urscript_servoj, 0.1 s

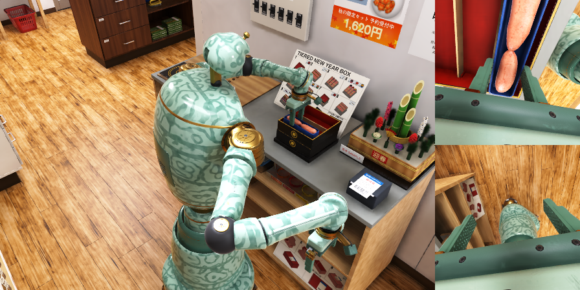R joints 105 134 -93 128 -130 114 -154, 165 -548 158, 1 0 -100, -94 -34 -1, 110. L joints 87 21 -78 95 122 -122 40, 487 64 142, -1 0 -100, -96 -27 1, 45. Torso joints 293. Base. Camera -333 -994 1112, 29 71 -65, 91 -41 -4
servoj([1.8380, 2.3474, -1.6206, 2.2277, -2.2694, 1.9925, -2.6926]) # right
rq_move(0) # right
servoj([1.5226, 0.3661, -1.3669, 1.6580, 2.1266, -2.1294, 0.6988]) # left
rq_move(150) # left
set_torso([0.293])
set_base([0.000, 0.000, 0.0000])

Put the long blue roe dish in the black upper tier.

servoj([1.4697, 0.3666, -1.3657, 1.6561, 2.0568, -2.0975, 0.6702]) # left
rq_move(169) # left
set_base([0.000, 0.000, -0.0001])
